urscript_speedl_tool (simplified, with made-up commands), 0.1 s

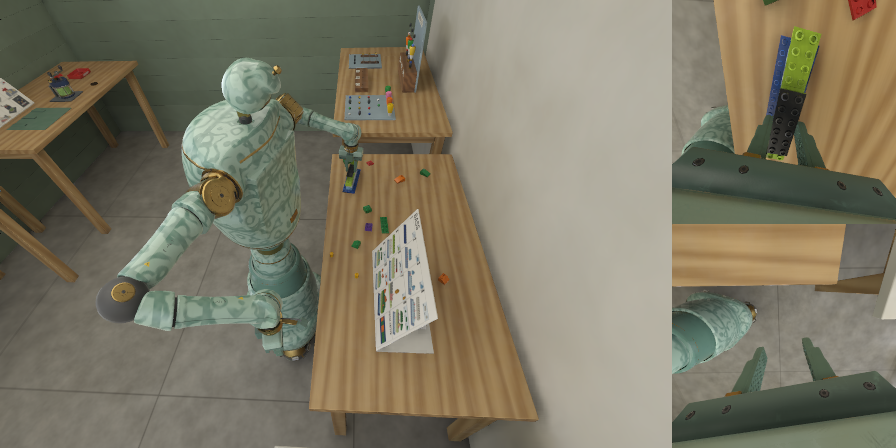R -196 909 356, 0 100 -1, 17 -1 -99, 50. L 45 996 1258, 0 100 0, 98 0 -21, 31. Base. Camera 1087, -2 74 67, 100 3 0

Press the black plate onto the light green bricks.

right: speedl(in_tool([0.000, 0.000, 0.000, 0.00, 0.00, 0.00]), a=5)
right: rq_move(139)
left: speedl(in_tool([0.000, 0.000, 0.000, 0.00, 0.00, 0.00]), a=5)
left: rq_move(207)
set_base([0.000, 0.000, 0.00])
